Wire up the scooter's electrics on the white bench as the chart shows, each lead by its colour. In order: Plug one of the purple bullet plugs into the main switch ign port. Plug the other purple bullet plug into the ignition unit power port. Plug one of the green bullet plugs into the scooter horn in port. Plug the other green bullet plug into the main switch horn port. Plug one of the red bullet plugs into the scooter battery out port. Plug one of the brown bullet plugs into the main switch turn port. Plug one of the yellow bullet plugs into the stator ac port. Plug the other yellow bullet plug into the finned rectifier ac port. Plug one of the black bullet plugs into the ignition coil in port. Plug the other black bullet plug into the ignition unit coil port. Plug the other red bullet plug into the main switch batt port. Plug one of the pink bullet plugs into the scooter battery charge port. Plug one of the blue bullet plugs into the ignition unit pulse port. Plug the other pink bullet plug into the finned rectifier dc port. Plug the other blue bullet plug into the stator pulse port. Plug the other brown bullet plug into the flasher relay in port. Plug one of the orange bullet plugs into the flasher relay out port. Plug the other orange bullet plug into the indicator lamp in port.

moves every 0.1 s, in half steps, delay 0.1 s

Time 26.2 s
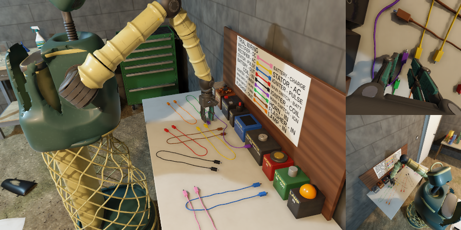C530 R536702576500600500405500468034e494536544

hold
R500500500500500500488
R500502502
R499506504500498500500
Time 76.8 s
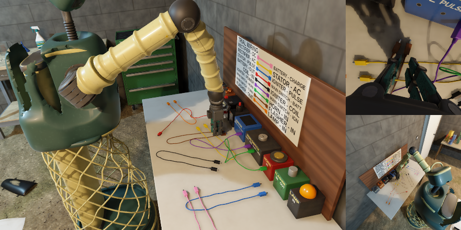C530 R544702539500600500517500401021e509540490

R496510501
R498510499
R500512498
R500510500
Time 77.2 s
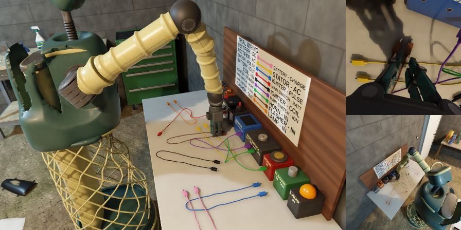C530 R544705539500600500518500402021e510542491

R500506502
hold
hold
hold
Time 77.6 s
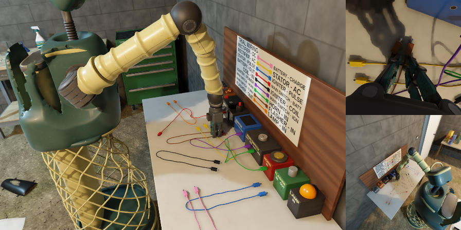C530 R544705539500600500518500402021e510542492

R511498501e504508484
R519498503e507514480
R526500504e507514486
R524500506e506512492
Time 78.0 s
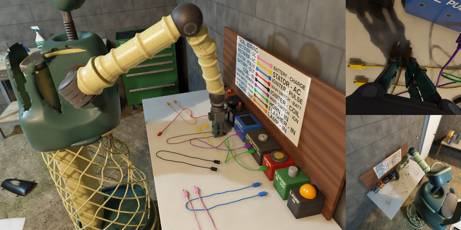C530 R547705539500600500518500402021e511544489

R516500504e505508497
R507500502e502504500
hold
hold
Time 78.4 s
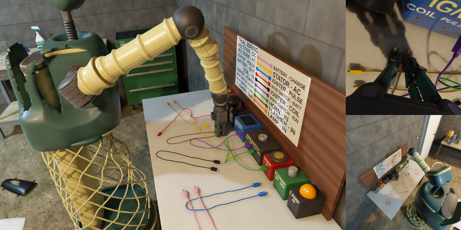C530 R550705540500600500518500402021e512546488

hold
hold
R489500499
R478500495
R476500496
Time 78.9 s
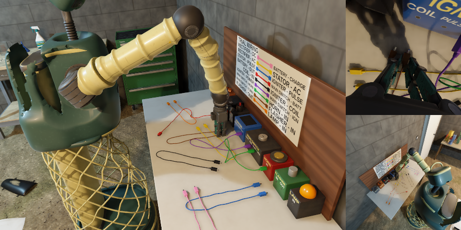C530 R548705540500600500518500402021e511544489

R479498497
R485498498
R494500500
hold
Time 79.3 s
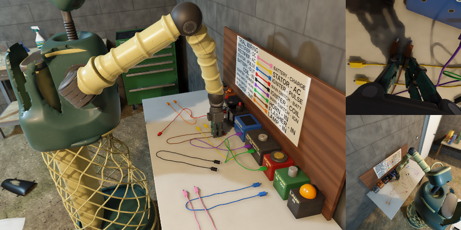C530 R544705539500600500518500402021e510543490

hold
hold
R500498500500500500479
hold
hold
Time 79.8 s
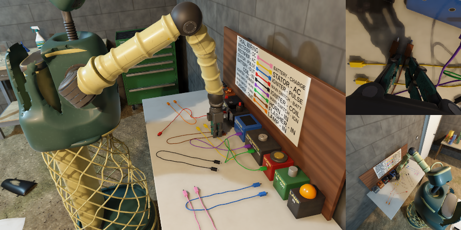C530 R544705539500600500518500402009e510543490

hold
R500504500500500502500
hold
hold
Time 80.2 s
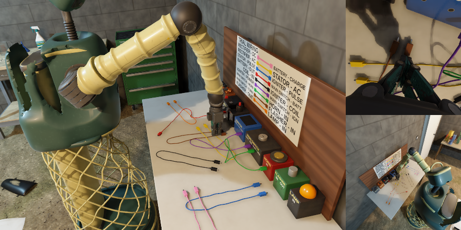C530 R544705539500600500518500402000e510543489

hold
R500502502500500500528
hold
hold
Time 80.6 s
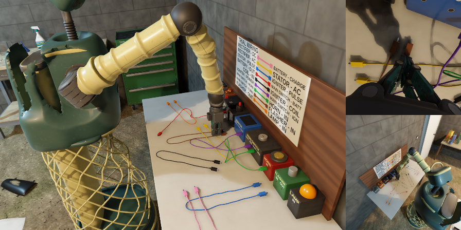C530 R544705539500600500518500402022e511543490

hold
R500494500
R498484500
R498480500
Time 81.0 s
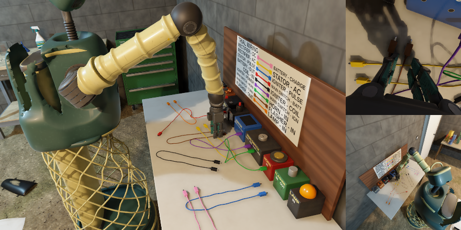C530 R544704539500600500518500402034e510542489

R500488500
hold
hold
hold
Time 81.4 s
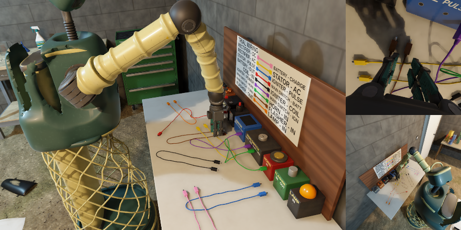C530 R545702539500600500518500402034e510541488

R498482500
R500460500
R506436500
R515430502e478466462
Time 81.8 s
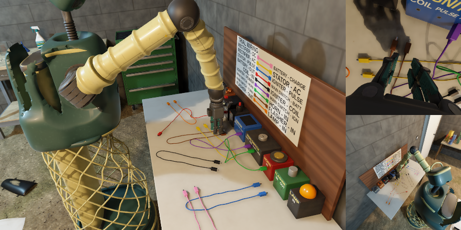C530 R545694539500600500518500402034e506536485

R525476502
R532536502
R523562502
R509552502
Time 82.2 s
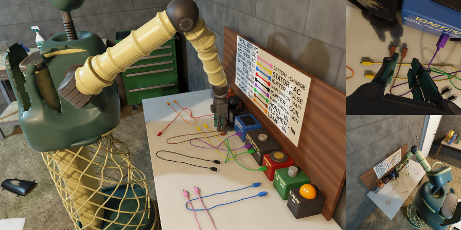C530 R551697539499600500518500402034e509540484

R498530500
R496514499
hold
R500504502
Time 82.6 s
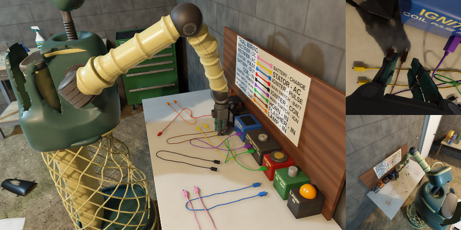C530 R550702539500600500518500402034e511543487

hold
hold
R500498500
hold
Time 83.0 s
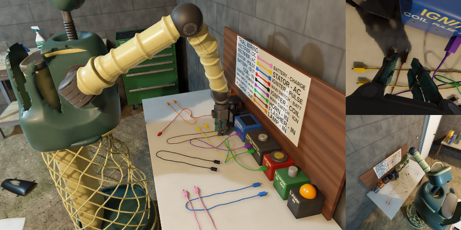C530 R550702540500600500518500402034e511543487

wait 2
R498502500500500500488
R496506501e501504498
R494508501e502506501
R496510501e503506503
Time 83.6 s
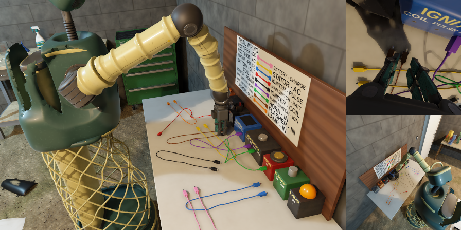C530 R550703540500600500518500402022e511544487

R499510502e503504505
R500512500e505508505
R500512500e505508503
R500512500
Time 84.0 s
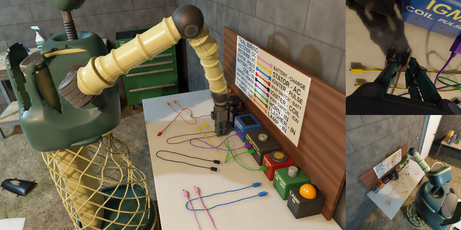C530 R550705540500600500518500402022e512546488

R500510502
R500500500
R500498500
hold
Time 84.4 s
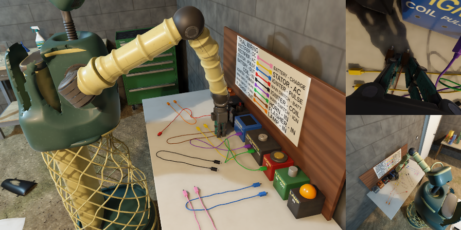C530 R550706540499600500518500402022e512546488

hold
hold
hold
R500500502500500500478
hold
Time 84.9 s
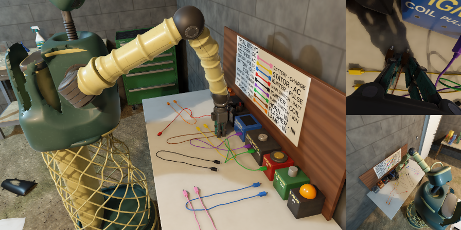C530 R550706540500600500518500402021e512546488

hold
hold
R500498500
R500484500
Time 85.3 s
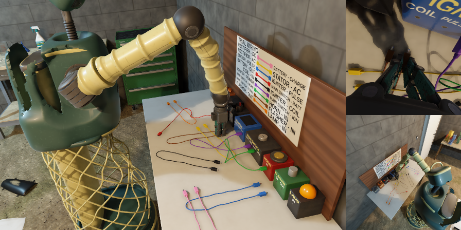C530 R550706540500600500518500402013e512546488

R500464500
R498436500
R498412500e468446465
R502392501500500500500e462440454
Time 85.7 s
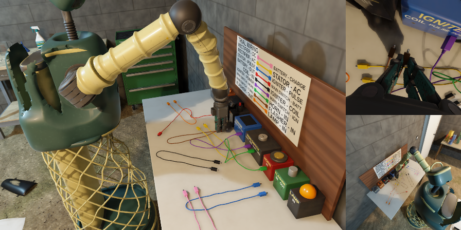C530 R550693540500600500518500402013e507537484

R506384500e457440451
R508380498e455442452
R508378500e453446454
R511378501e454450458
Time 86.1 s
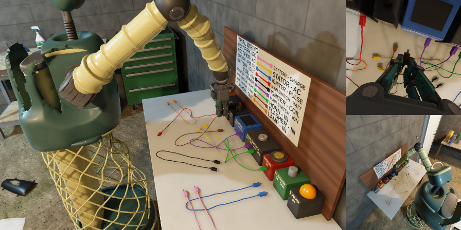C530 R551667540500600500518500402013e497524474

R511378501e455454462
R512378499e456458466
R510378499e455460470
R509378502e456462474
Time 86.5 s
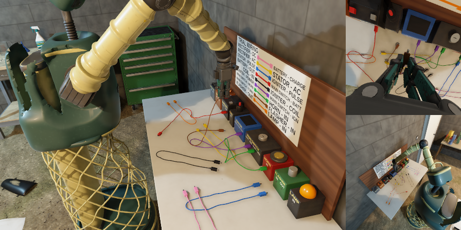C530 R554640539500600500518500402013e487514466

R507378502e457464478
R504380501e458466482
R502378501e459468484
R502378500e460470488
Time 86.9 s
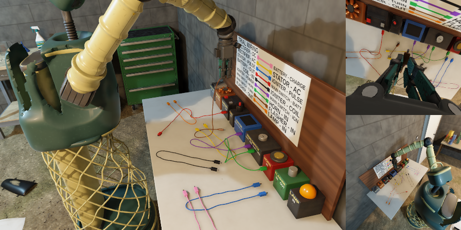C530 R555613540500600500518500402013e477506462

R500378502e463472491
R500380502e464474495
R500380502e467476498
R500380500e469478502
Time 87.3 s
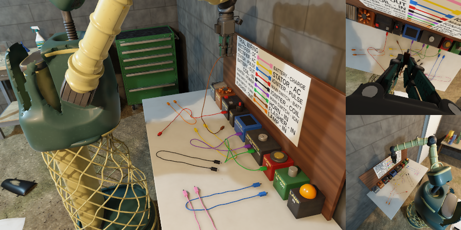C530 R555586540500600500518500402013e469500460

R500380500e471478507
R499390502e476482510
R500404502500502500500e482484511
R502424501e488488511
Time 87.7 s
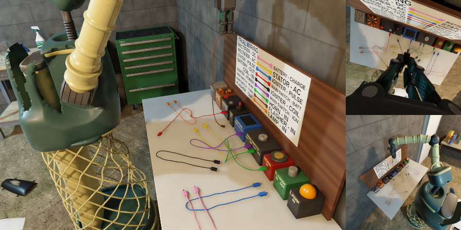C530 R555562540500600500517500401013e463496462

R500442500e492492510
R500466500
R500484502
hold
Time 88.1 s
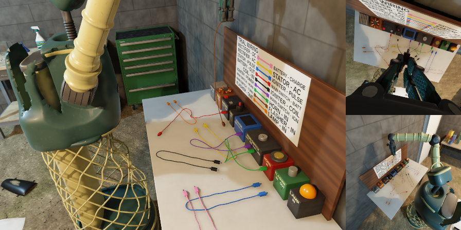C530 R555553539500600501517500401013e462495463

R500498502
hold
hold
hold
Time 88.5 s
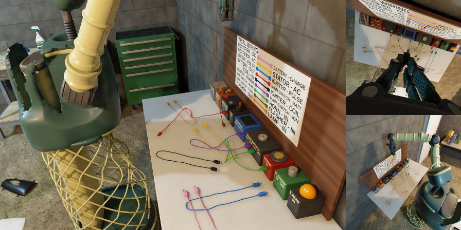C530 R555553540500600500517500401013e462495463

hold
R494494501
R473468499
R448440497
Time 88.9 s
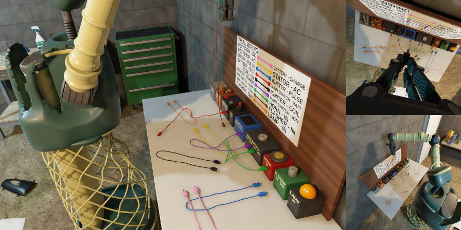C530 R553551539500600500517500401013e460494463

R435428496
R435434496e457480484
R440454499e460486481
R441472496e460488481
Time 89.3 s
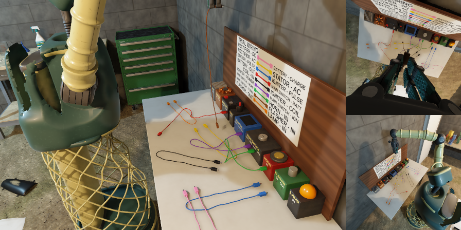C530 R539537539501600500517500401013e449489459

R439480497e462488479
R437488497e475498465
R437496497e497516447
R441500494e511528437
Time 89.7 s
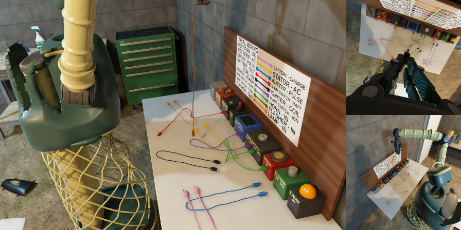C530 R525534538501600500517500401013e443489451

R443506494e519534437
R439510495e524538440
R437520497e519534446
R438530499e516534450
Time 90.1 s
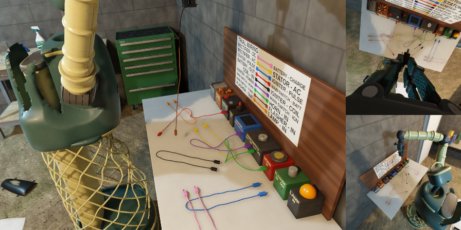C530 R512537537501600500517500401013e446496437

R439542497e517534452
R445552495e524538455
R467560498e534540464
R488570501e531534478
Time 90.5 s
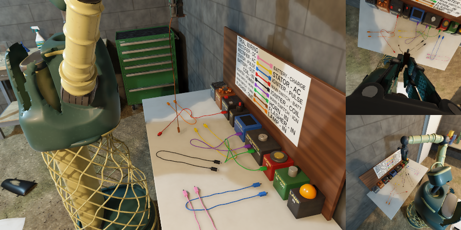C530 R501548536501600500517500401013e451504428

R500580502e523524486
R503584503e520520491
R505574503e521518495
R515568502500500500500e522516498
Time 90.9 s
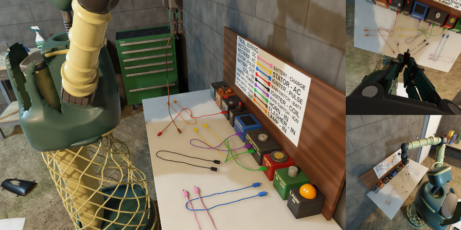C530 R502565537500600500517500401013e456509425

R539582500e536522503
R560606501e551530508
R582614500e561538513
R597612498e559534520
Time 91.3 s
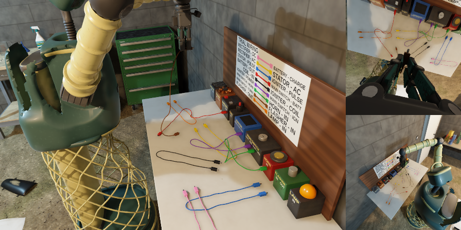C530 R514587537499600500517500401013e466515427

R602608497e555528529
R602606497e557532529
R601606491e560544524
R597612484e560552518
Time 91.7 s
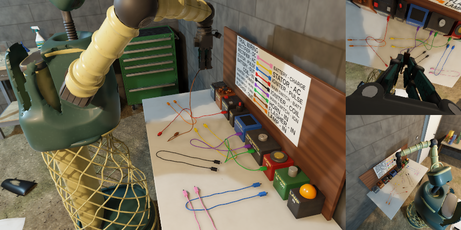C530 R536611535499600500517500401013e480523433

R582618467e550556502
R563622449e537558484
R542620431e523560467
R527620421e513560455
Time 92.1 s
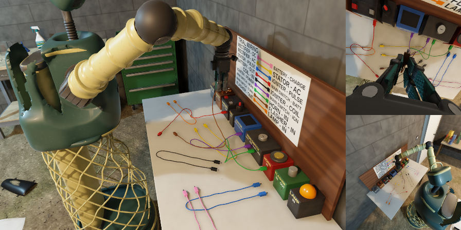C530 R550638524499600500517500401013e489536431

R522620416e509560452
R520620415e507560455
R520622415e506560459
R520620415e507562463
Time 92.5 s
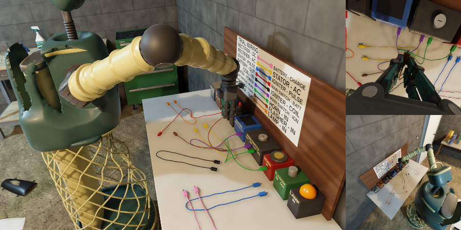C530 R555665506499600500517501401013e491550421

R523618412e505564464
R527612411e504562466
R538598408e503560470
R548578412e502552477
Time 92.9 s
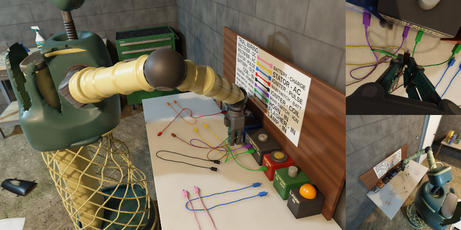C530 R561689486499600500517501401013e492564414

R554552435e508540492
R553528464e514526507
R536512487e513514511
R516502500
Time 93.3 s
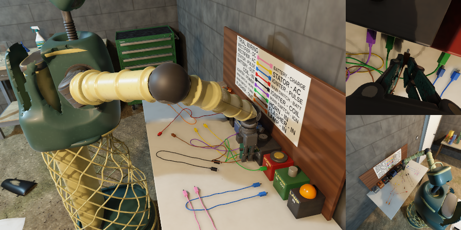C530 R571698477499600500517501401013e494571414

R507496502
hold
hold
hold
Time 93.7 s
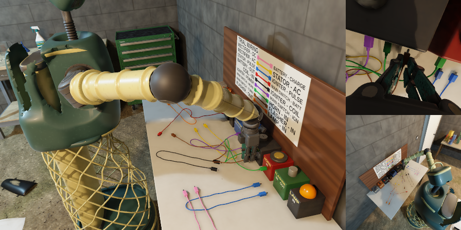C530 R572697477500600500517500401013e495571415

hold
hold
R500498502
hold
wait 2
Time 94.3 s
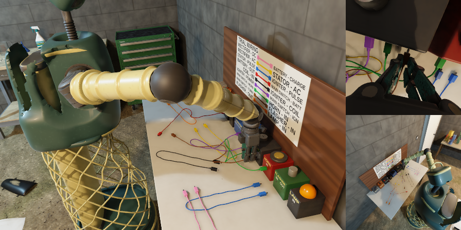C530 R572697477500600500517500401013e495571415

R501498504
R504498507
R506498509
R508498506
R509498504
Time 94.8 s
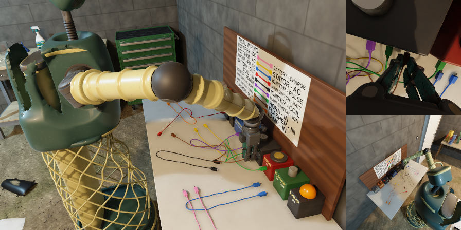C530 R573697478500600500517500401013e496571416

R511498503
R513498503
R517498504
R500500502500500498500
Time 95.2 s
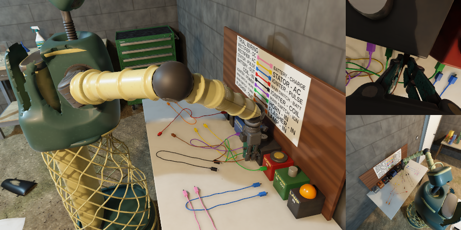C530 R573697478498600500517500401013e497571417

hold
hold
hold
hold
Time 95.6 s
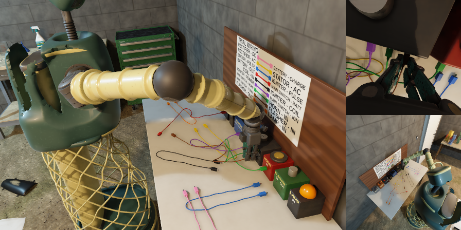C530 R573697478499600500517500401013e497570417

hold
R500498502501500496500
R498498500
hold
hold
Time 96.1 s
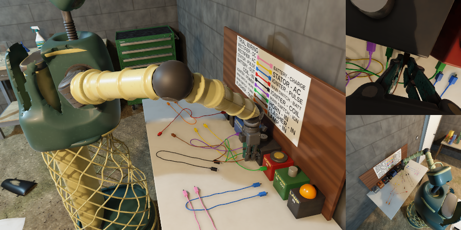C530 R573697478501600500517500401013e496570417

hold
hold
hold
R498500499
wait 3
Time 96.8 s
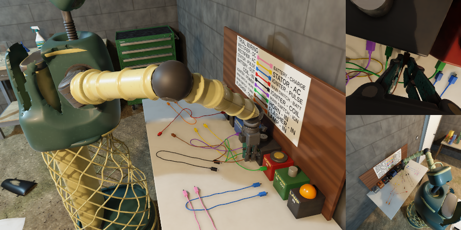C530 R573697478500600500517500401013e496570416

R499496502
R496494501
R499494502
R503496503
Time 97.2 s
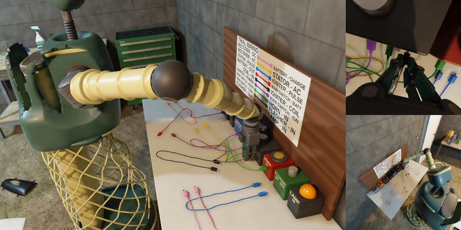C530 R572696478501600500517500401013e495569416

R509498504
R511500503
R511498503
R514500505500500500500
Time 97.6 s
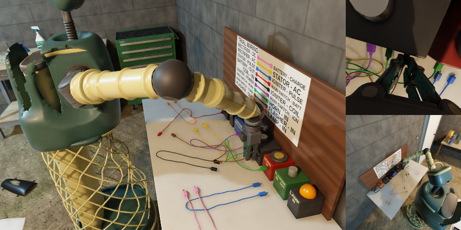C530 R574696478500600500517500401013e496570417

R516500504
R518500506
R518500506
R500500502500500500500
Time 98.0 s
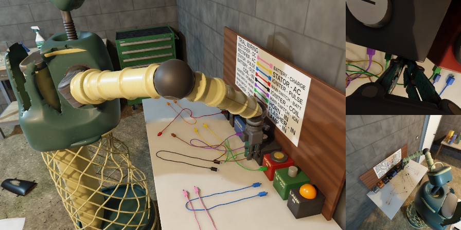C530 R575696478499600499517500401013e498570419

hold
hold
hold
hold
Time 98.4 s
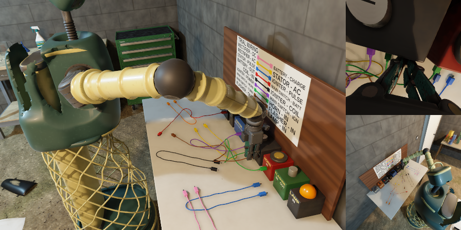C530 R575696478499600499517500401013e498570419

hold
R499500502501500498500
R497500503
hold
hold
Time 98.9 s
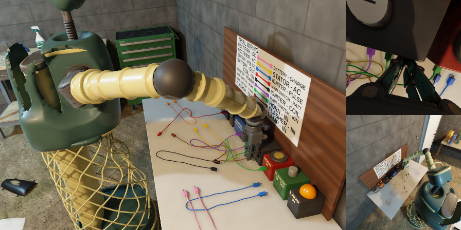C530 R575696478501600500517500401013e497569418

R497498503500498502517
hold
hold
hold
